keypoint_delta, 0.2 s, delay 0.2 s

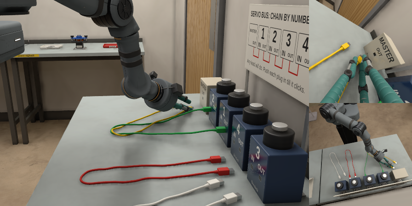R 114 371 1114, 58 45 68, 30 -89 34, 19. Base. Camera 1195, 0 31 95, 100 1 0

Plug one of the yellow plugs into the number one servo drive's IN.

R492477497508484505497518492 B500500500
